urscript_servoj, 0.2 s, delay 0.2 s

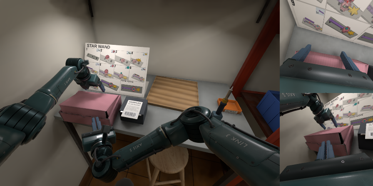R joints 66 -2 -113 93 -24 -85 -63, 477 139 911, 95 31 -6, 30 -94 -14, 4. L joints 71 9 -40 33 -138 71 -4, 727 189 900, 41 -12 -91, -29 -96 -1, 98. Torso joints 387. Base. Head -6 38. Camera 115 -9 1328, 78 -8 -62, -11 -99 0
servoj([1.1577, -0.0282, -1.9744, 1.6238, -0.4238, -1.4830, -1.0999]) # right
rq_move(245) # right
servoj([1.2316, 0.1563, -0.6983, 0.5744, -2.4088, 1.2320, -0.0769]) # left
rq_move(28) # left
set_torso([0.387])
set_base([0.000, 0.000, 0.0000])
set_head([-0.1063, 0.6631])

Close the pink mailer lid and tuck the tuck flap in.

servoj([1.0897, 0.0349, -1.8978, 1.7166, -0.4541, -1.5538, -0.9513]) # right
rq_move(236) # right
servoj([1.0290, 0.3398, -0.6350, 1.1502, -2.4482, 1.3663, 0.1033]) # left
